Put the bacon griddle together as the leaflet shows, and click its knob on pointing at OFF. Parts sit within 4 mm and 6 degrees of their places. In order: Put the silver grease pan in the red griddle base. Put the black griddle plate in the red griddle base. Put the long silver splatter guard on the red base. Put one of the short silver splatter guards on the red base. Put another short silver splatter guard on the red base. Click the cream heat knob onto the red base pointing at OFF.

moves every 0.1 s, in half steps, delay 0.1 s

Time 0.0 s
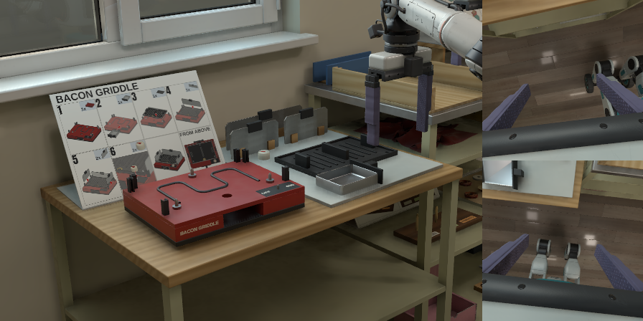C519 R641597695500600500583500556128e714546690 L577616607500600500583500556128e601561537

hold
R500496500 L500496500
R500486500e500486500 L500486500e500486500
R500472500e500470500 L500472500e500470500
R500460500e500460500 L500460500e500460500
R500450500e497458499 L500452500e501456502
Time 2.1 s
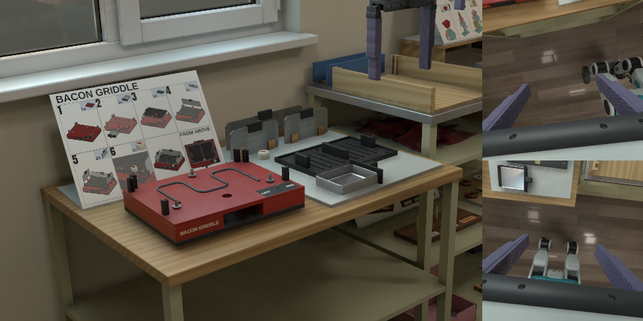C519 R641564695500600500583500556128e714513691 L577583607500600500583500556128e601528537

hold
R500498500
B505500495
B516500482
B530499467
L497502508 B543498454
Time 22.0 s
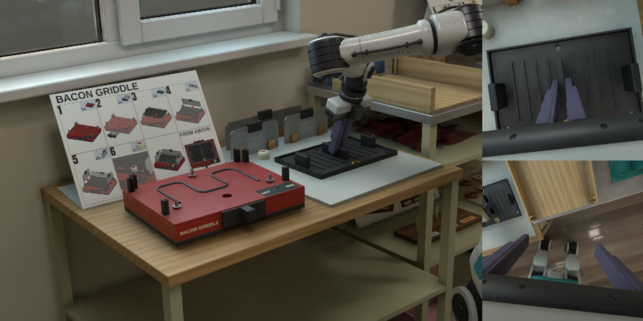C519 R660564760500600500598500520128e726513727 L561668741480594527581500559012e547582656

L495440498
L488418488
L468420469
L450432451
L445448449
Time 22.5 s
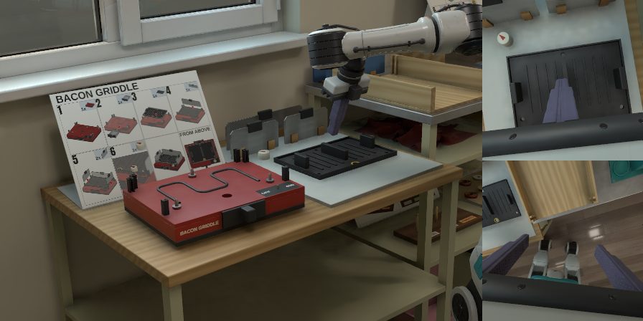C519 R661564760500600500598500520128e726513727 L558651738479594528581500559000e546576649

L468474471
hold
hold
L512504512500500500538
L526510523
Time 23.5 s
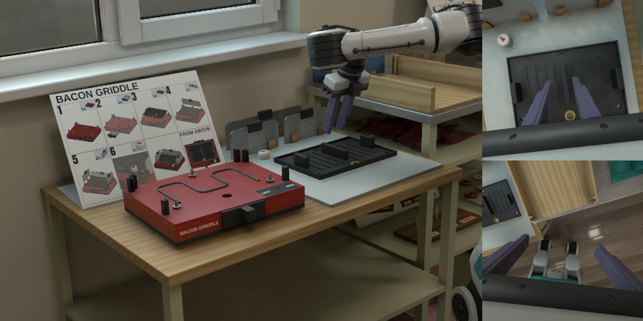C519 R660564760500600500598500520128e726513727 L560652740480594527581500559038e546578652

L500506500
hold
hold
L500514500
L500528500
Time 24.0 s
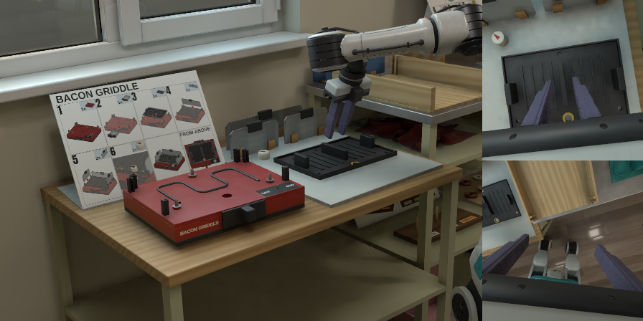C519 R660564760500600500598500520128e726513727 L561655741480594528581500559038e546579653

L499542498
L499550498
L501542497
L499528498
L500514500
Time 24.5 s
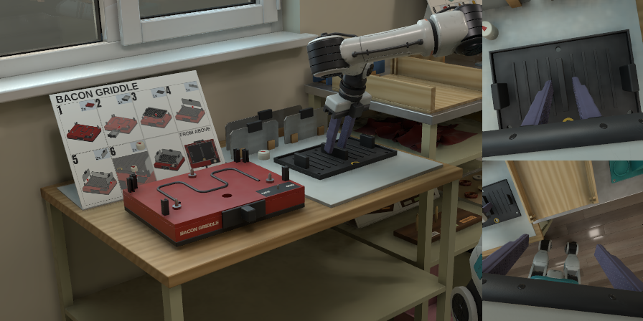C519 R660564760500600500598500520128e726513727 L561666740480594528581500559038e547582655

L500504500498500501500
hold
L500500500
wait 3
L500502500
hold
hold
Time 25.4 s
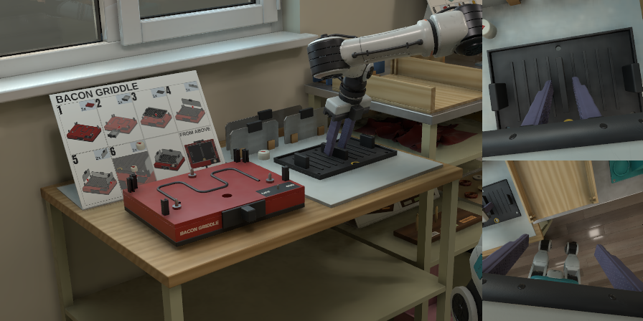C519 R660564760500600500598500520128e726513727 L561668740480594527581501559038e547583655

hold
L500500500500500500462
hold
hold
hold
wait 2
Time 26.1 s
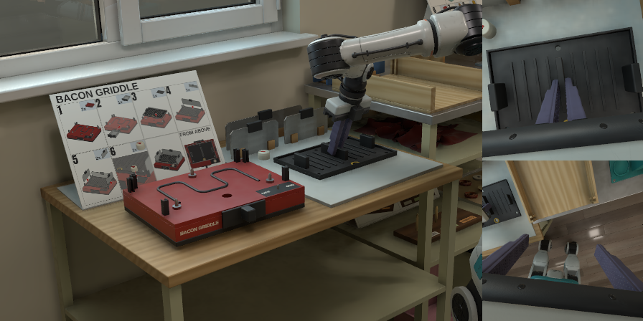C519 R660564760500600500598500520128e726513727 L561668740480594527581500559012e547583655

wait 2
L500484500
L499466498
L495438498
L486416489
L467412472503500501500
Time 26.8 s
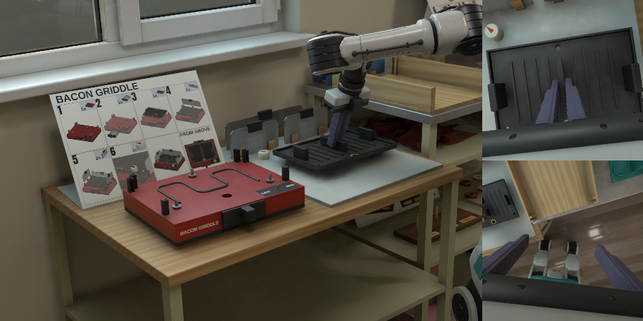C519 R660564760500600500598500520128e726513727 L560660739480594526581501559012e546581654

L450420455
L438432443
L431444438501500502500
L427456435
L424462432501500502500e526460428
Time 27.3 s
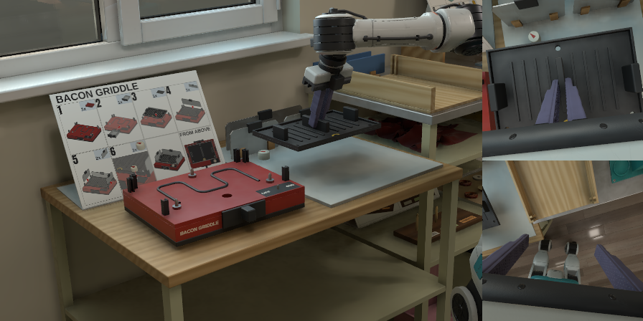C519 R660564760500600500598500520128e726513727 L544642725481594528581500558012e548567635

L424468430
L422472429499500503500
L424478428
L424482428
L422484429
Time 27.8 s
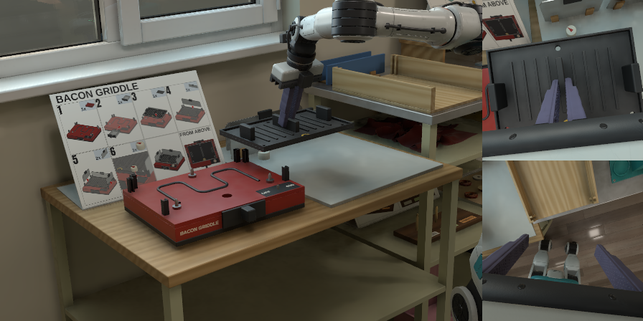C519 R660564760500600500598500520128e726513728 L521636704481594528582500557012e557556615

L421486427
L422490429499500503500
L424494428
L424496428499500503500
L421498427e499518494
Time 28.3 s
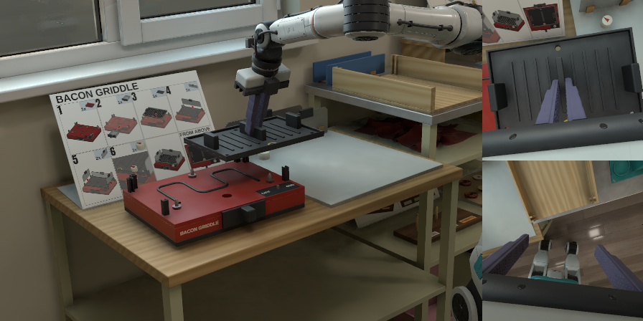C519 R660564760500600500598500520128e726513728 L501635687481594528583500556012e560554611

L423504426499500503500
L424510430
L428518432
L437524441499500503500
L456526459
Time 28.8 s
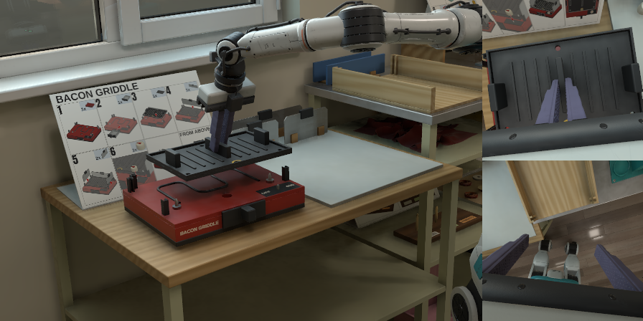C519 R660564760500600500598500520128e726513728 L480639667481594528583500556012e558560612

L477522480
L493510494
hold
hold
hold
L502494499500502500500
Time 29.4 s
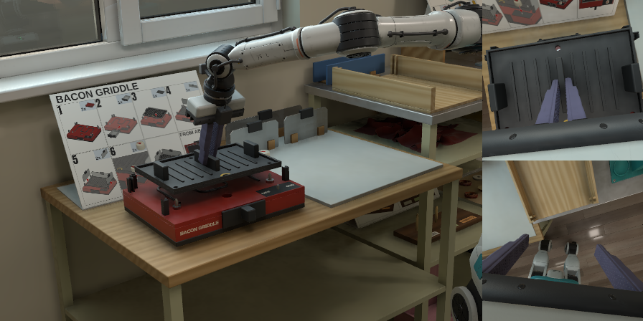C519 R660564760500600500598500520128e726513728 L476644663480594528583501556012e556563615

L502496499501502497500
L502502499
L502508499502502499500
L502514499
L500516500500500500500
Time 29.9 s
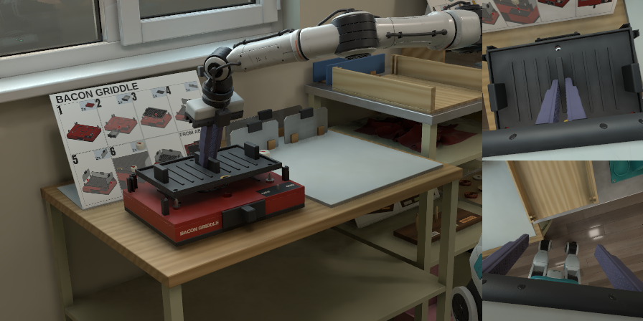C519 R660564760500600500598500520128e726513728 L476646663482594529584499554012e555564616

L500516500
L500514500
L503512501
L502510499
L502506499
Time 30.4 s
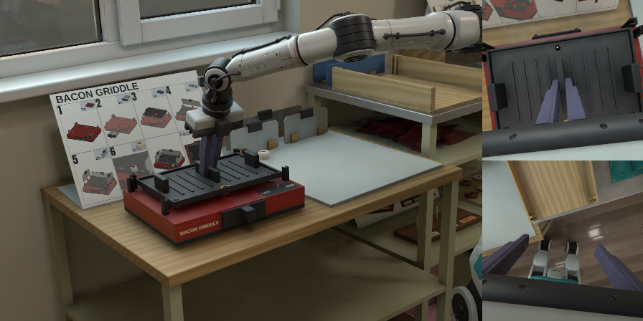C519 R660564760500600500598500520128e726513728 L476652663482594529584499555012e554566618

L501502497
hold
hold
hold
L502502499499500498540
L502502499499500498540
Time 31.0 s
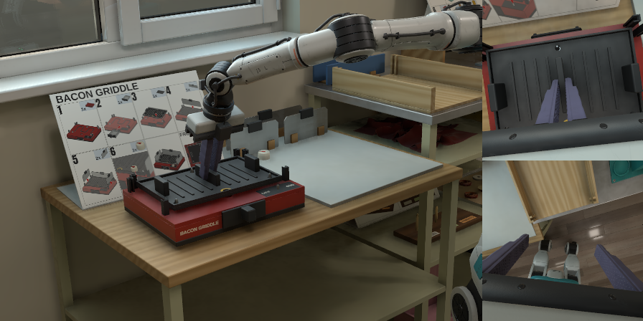C519 R660564760500600500598500520128e726513728 L475653663482594529584500554012e554566618

L502502499499500498540
L502502499499500498540
L500500500500500500539
hold
hold
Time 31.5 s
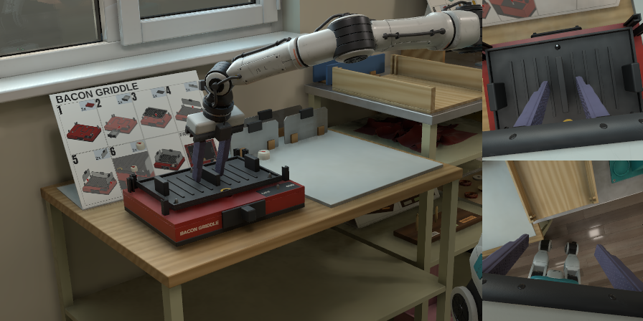C519 R660564760500600500598500520128e726513728 L476654663482594528584500554052e554566618

hold
hold
hold
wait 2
L500484500
L501468502
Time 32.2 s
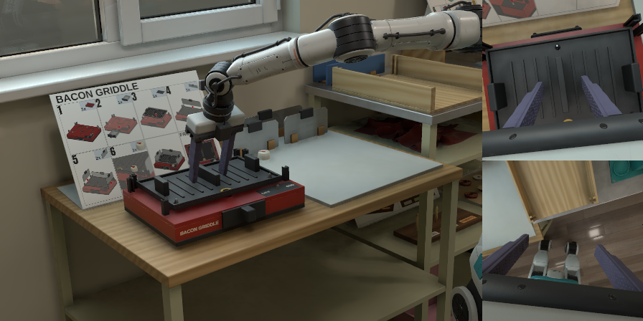C519 R660564760500600500598500520128e726513728 L476654663482594528584500554072e554566618

L503456501
L503450507
L510456535503500501500
L520466566
L526474587504498503500
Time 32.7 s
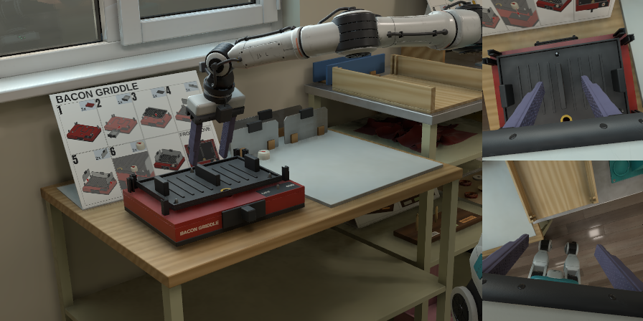C519 R660564760500600500598500520128e726513728 L477642667482594529584500555072e556563615

L529482599506498504500
L532486604506498504500
L532488604506498504500
L532490604506498504500
L532492604506498504500
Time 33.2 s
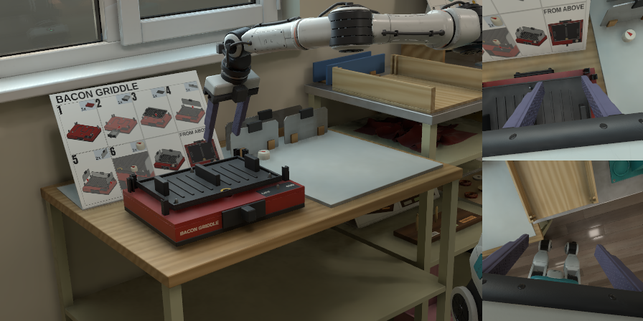C519 R660564760500600500598500520128e726513728 L485637693478592533583500556072e553562620

L532494604506498504500
L532496604504498505500
L532498604504500505500
L532498604506500504500
L532498604506498504500
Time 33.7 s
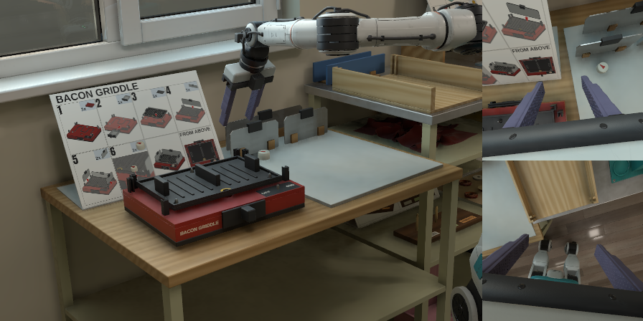C519 R660564760500600500598500520128e726513728 L494636722474589536582501557072e548566633

L532498604506498504500
L531500603506498504500
L529502603506498504500
L532502604506498504500
L532502604505498506500e506522583
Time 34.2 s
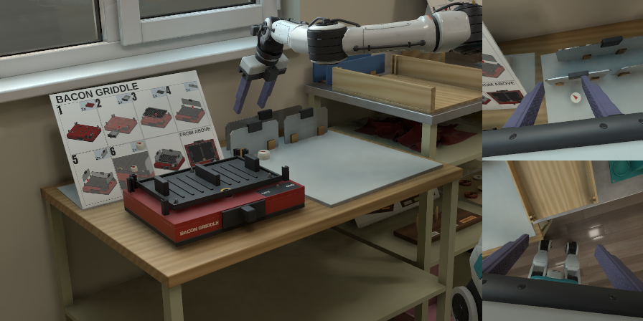C519 R660564760500600500598500520128e726513727 L503636751471587540581500559072e546575652

L532506604505498506500e513518583
L531508603506498504500e518516584
L529514599506498504500
L529514593506498504500
L520518566504500505500
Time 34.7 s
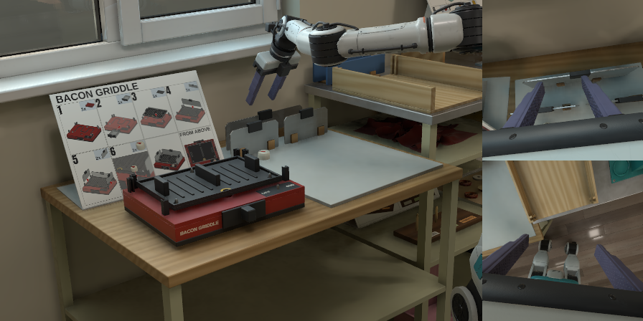C519 R660564760500600500598500520128e726513727 L511638779467583544579500561072e550580676

L511518537
L505512515
hold
hold
hold
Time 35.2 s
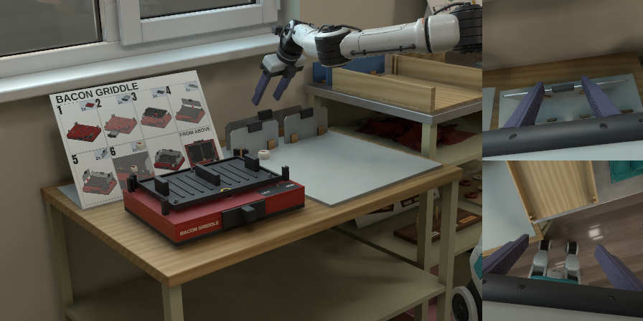C519 R660564760500600500598500520128e726513727 L515641789465582545579500561072e554583685

L497510499
L496522497
L498534496
L499538498
L499534498
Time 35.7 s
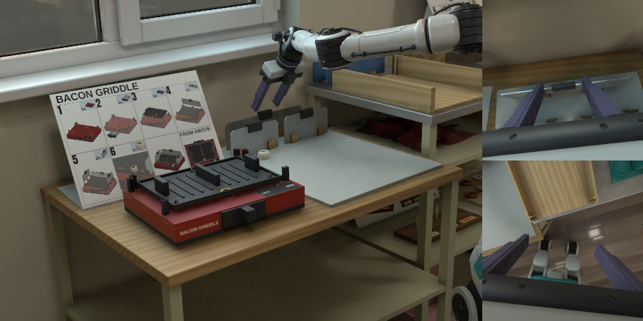C519 R660564760500600500598500520128e726513728 L514647789465582545579500561072e554585685

L497522499
L500510500
hold
hold
L500500500
L500500500502500499460
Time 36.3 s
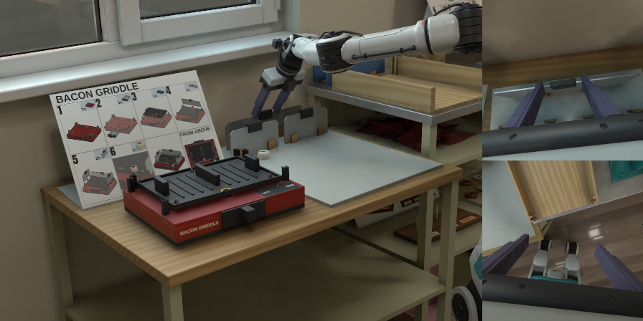C519 R660564760500600500598500520128e726513728 L514651789465582545579500561072e555587686

L500500500502500499460
L500500500500500500460
L500500500500500500460
L499500498500500500490
L500500500500500500490
L500500500500500500490
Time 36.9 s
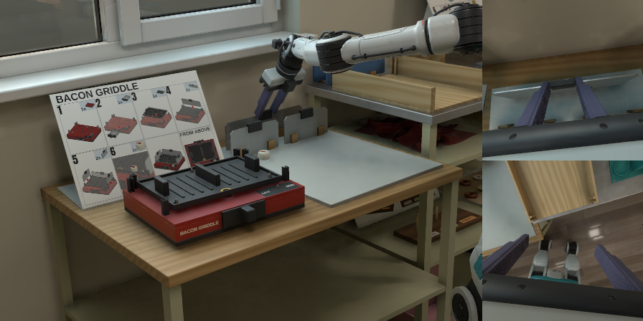C519 R660564760500600500598500520128e726513728 L514651789465582546579500561049e555587685

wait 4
L500486500
L500468500
L500448500
L500436496
L501422479
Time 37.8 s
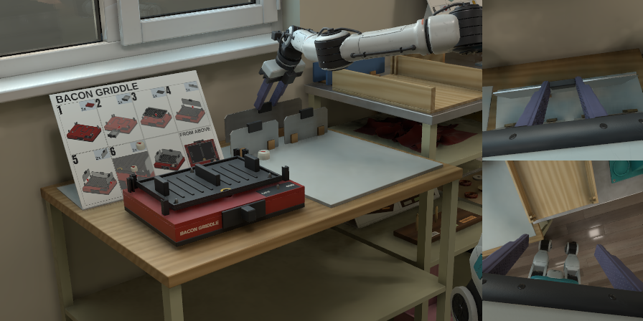C519 R660564760500600500598500520128e726513728 L514643789465582546579500561049e554585685

L501414460
L498418439e473466440
L496430422500502500500e473464424
L493442410
L491450407
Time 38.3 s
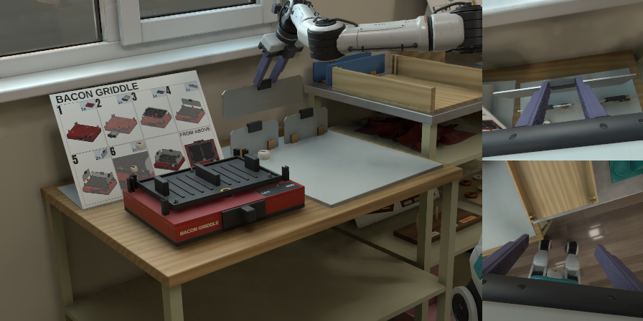C519 R660564760500600500598500520128e726513728 L514622773465582546580500560049e548576671

L488456404
L484462401
L481466399499502498500
L478472398
L472476398498502501500
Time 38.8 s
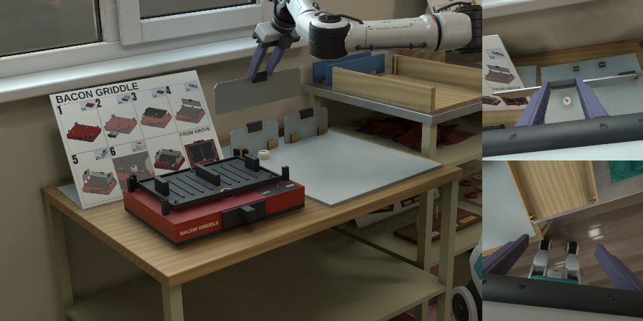C519 R660564760500600500598500520128e726513728 L509611747466582547580499559049e546570645

L468480400
L464484402500502500500
L458488403e527490427
L452490403500502500500e525496441
L448496405e526496448
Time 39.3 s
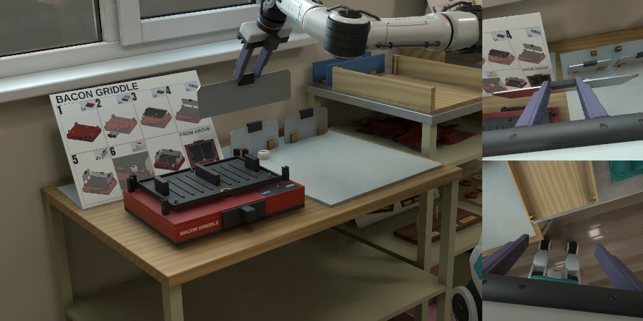C519 R660564760500600500598500520128e726513728 L499607719467582547582500558049e552565622

L444502409e522498458
L437506415498500501500
L430512423
L425520427498502501500
L423528435
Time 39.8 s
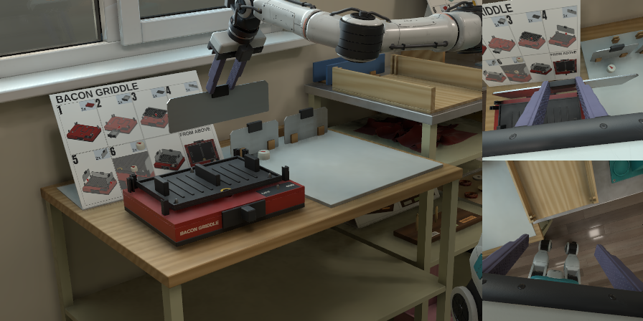C519 R660564760500600500598500520128e726513728 L482609696468582547583500557049e557565612

L423540446
L427554459499500503500
L438562472
L462554485
L484540494
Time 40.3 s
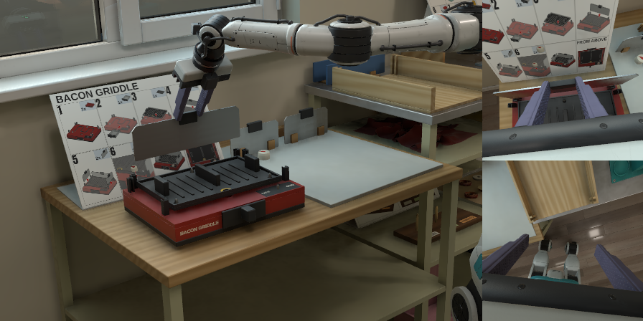C519 R660564760500600500598500520128e726513728 L463623684468582548583500555049e553568619

L497520499
L501504502
hold
hold
L500504500502502499500
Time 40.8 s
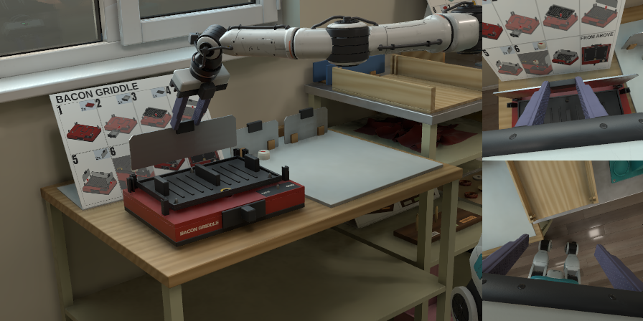C519 R660564760500600500598500520128e726513728 L462627684468582547583501556049e552569621

L500510500
L500514500
L502514499
L503512501
L502510499
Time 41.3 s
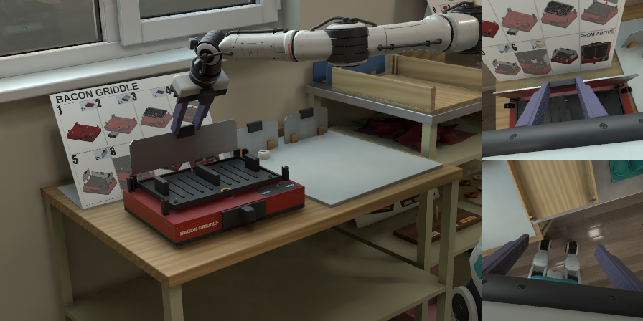C519 R660564760500600500598500520128e726513728 L462630684468582548584500555049e552569621

hold
hold
hold
L500506500
L500516500
L500522500
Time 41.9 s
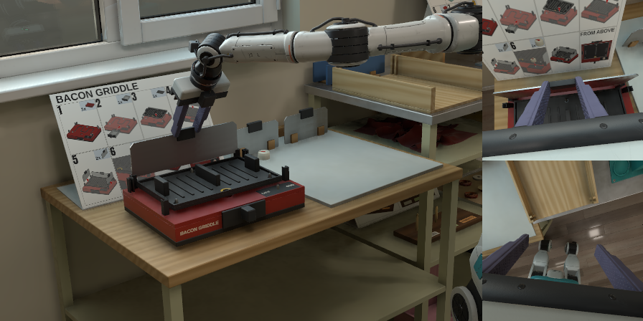C519 R660564760500600500598500520128e726513728 L462632684469582548584500555049e552570621

L500524500
L500520500
L501516502
hold
hold
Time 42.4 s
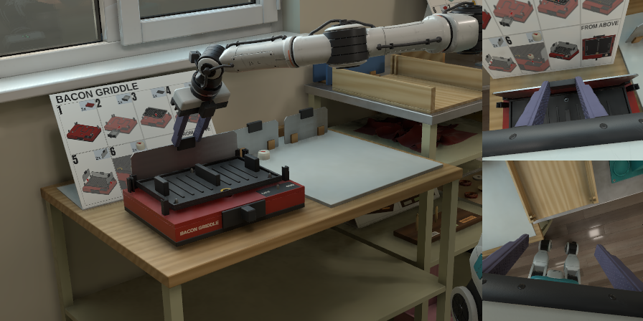C519 R660564760500600500598500520128e726513728 L462638684468582548583500555049e552571622

L500500500
hold
L500500500500500500523
hold
hold
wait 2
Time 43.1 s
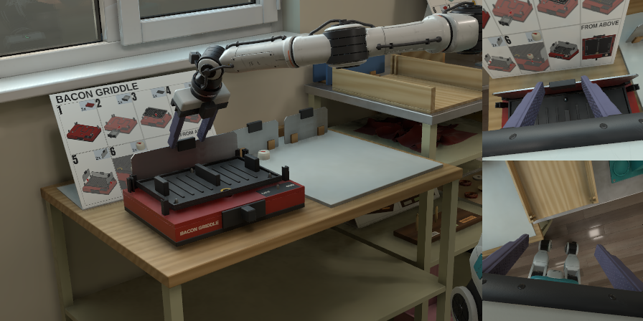C519 R660564760500600500598500520128e726513728 L462638684469582548583500555072e552571623

hold
L500484500
L502468499
L507464506
L516466519
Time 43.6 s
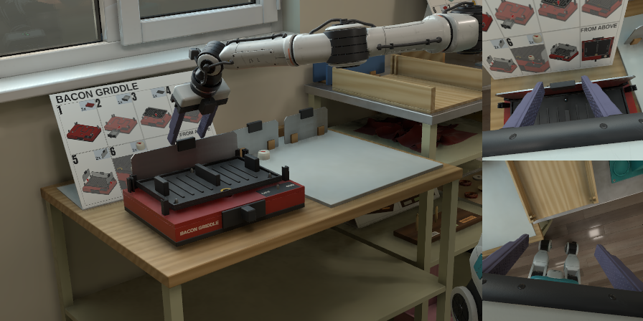C519 R660564760500600500598500520128e726513728 L462634684469582548583500555072e552570622

L532472544496500497500
L552478568496500495500
L564486583496498495500
L566492584496498497500
L568494587496500497500e490502520
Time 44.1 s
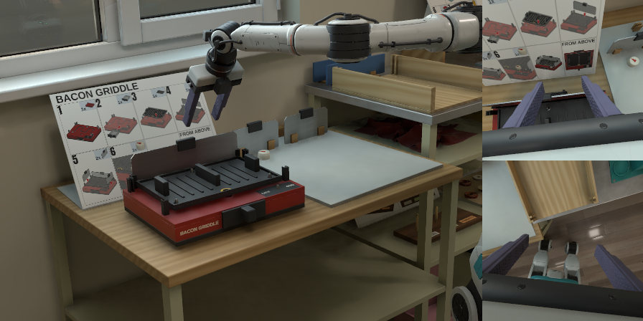C519 R660564760500600500598500520128e726513728 L473627697470584545583499556072e553567621

L568496587496500495500e486508531
L566498588496498495500
L568500587496498495500
L567500585496498495500
L567502585496498495500
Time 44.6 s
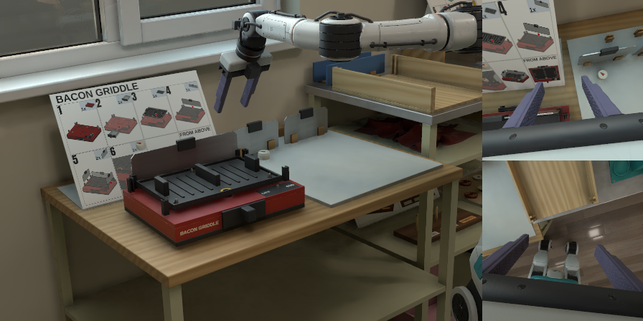C519 R660564760500600500598500520128e726513727 L492626721472587541582500557072e549568629

L567504585494500496500
L568504587494500496500
L568506587496498495500
L567506585496498497500
L567508585496500497500
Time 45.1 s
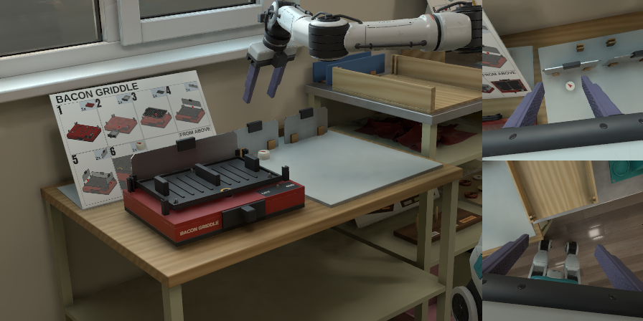C519 R660564760500600500598500520128e726513727 L511627745475590536581500559072e546571648

L567510585496500495500
L567512585494498496500e512506592
L567514585495498498500e519500595
L565516586496498497500e526504592
L564522585496498495500
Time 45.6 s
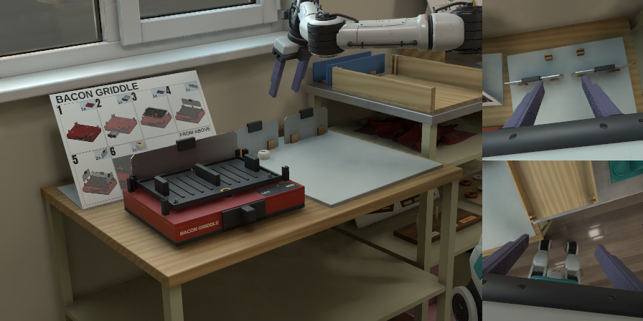C519 R660564760500600500598500520128e726514727 L529630769477592531580500560072e549573673

L562530579
L556536571497500499500
L538538548497500499500
L521532525
L506518508
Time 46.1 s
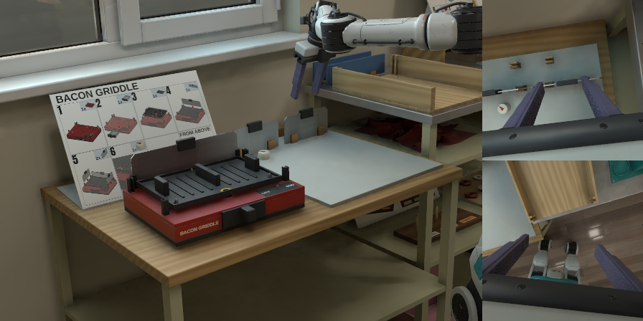C519 R660564760500600500598500520128e726513727 L545639789479594527580500561072e559577695

L501504502
hold
hold
hold
hold
L500510500
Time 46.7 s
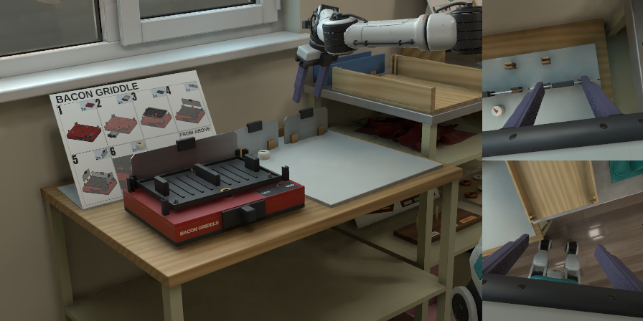C519 R660564760500600500598500520128e726514727 L546641790479594527580500561072e560578696

L499522498
L499534498
L499538498
L500534500499500498500
L500522500
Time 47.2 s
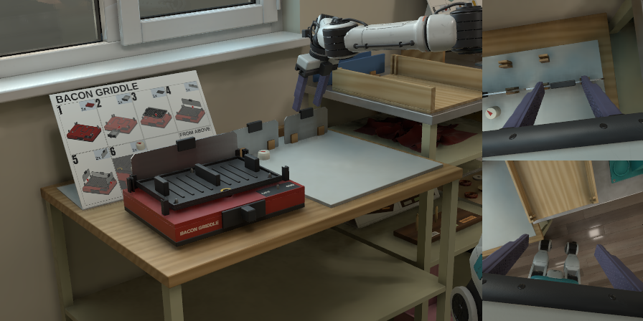C519 R660564760500600500598500520128e726514727 L545649789479594527580500561072e560581696

L500510500
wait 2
L500500500500500500460
L500500500500500500460
L500500500500500500460
hold
L500500500500500500460
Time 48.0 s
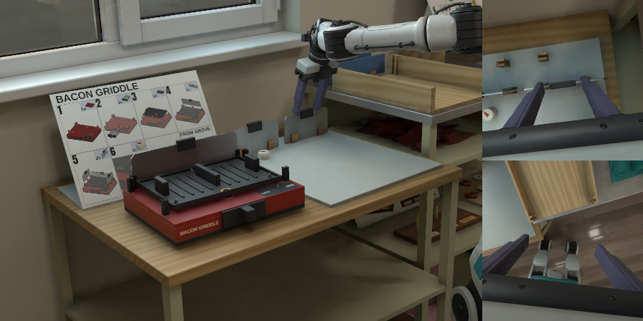C519 R660564760500600500598500520128e726514727 L545651789480594527580500561071e560582696

L500500500500500500460
L500500500500500500490
L500500500500500500490
L500500500500500500490
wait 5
L500484500
L500468500
L499450498
